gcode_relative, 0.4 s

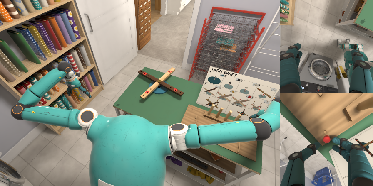R 352 -746 63, -1 -1 -100, 79 61 -1, 32, tips 0 -25 146, 12 24 146, -12 24 146. L 301 428 210, 0 0 -100, 0 -100 0, 126, tips 0 75 145, 12 -74 147, -12 -74 147. Base. Camera -248 -149 955, 64 17 -75, 21 -98 -5

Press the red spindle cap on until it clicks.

T1 G91 G1 X0.7 Y0.1 Z-27.9 A-0.2 B0.2 C-0.2 S32.3
